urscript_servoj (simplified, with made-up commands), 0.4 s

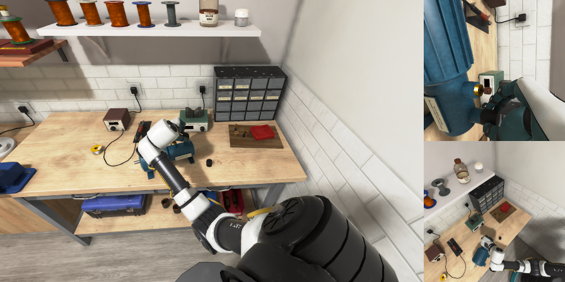R joints 27 5 93 -35 -80 -11, 533 -396 958, -11 -66 -74, 98 -17 1, 19, tips 16 30 123, 25 64 126, 9 65 126, -10 43 56, -22 42 51. Torso joints 358. Base. Head -46 42. Camera 65 -64 1465, 50 -53 -68, -72 -70 2
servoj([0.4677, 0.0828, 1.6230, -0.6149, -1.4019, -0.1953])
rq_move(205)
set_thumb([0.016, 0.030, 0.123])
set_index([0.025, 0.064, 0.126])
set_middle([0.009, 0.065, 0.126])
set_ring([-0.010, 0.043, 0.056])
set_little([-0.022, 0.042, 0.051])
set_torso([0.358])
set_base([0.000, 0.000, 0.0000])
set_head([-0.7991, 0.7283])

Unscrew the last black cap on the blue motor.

servoj([0.4675, 0.0824, 1.6246, -0.6141, -1.4041, -0.1963])
rq_move(221)
set_thumb([0.016, 0.031, 0.123])
set_index([0.025, 0.064, 0.125])
set_middle([0.008, 0.064, 0.125])
set_ring([-0.010, 0.042, 0.056])
set_little([-0.021, 0.042, 0.051])
set_base([0.000, 0.000, -0.0002])
